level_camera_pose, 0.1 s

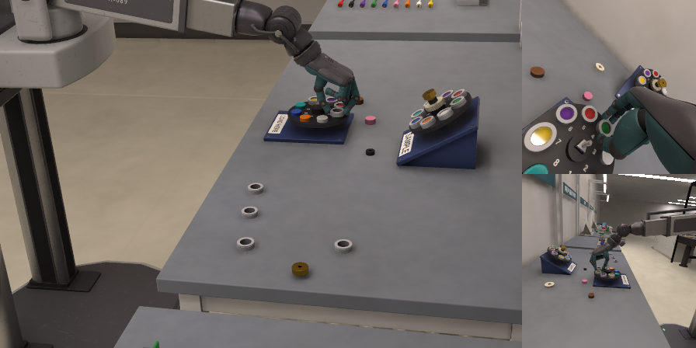R 124 767 1826, 0 100 0, 99 0 -15, 26, tips 15 26 122, 25 65 123, 6 68 123, -8 30 68, -17 31 61. Base. Camera 831, -3 45 89, 100 7 0
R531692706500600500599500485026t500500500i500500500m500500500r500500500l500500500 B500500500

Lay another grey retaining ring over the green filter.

R531692707500600500599500485011t502507498i499497499m500497499r500500499l501500500
